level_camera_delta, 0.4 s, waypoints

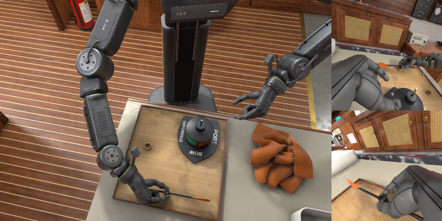R -9 795 206, 84 54 10, 11 1 -99, 3, tips 13 28 104, 14 51 105, 5 37 57, -8 33 51, -18 33 46. L 208 660 417, -82 57 5, 6 0 100, 24, tips 13 -14 104, 13 -64 105, 5 -36 62, -9 -33 55, -18 -33 50. Base. Camera 842, -1 85 53, 100 1 0

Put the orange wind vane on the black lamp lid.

R502475502500500500497t501509497i501491497m500500497r500500497l500501498 L500500500500500500501t500501500m500500500r500500499l500500500
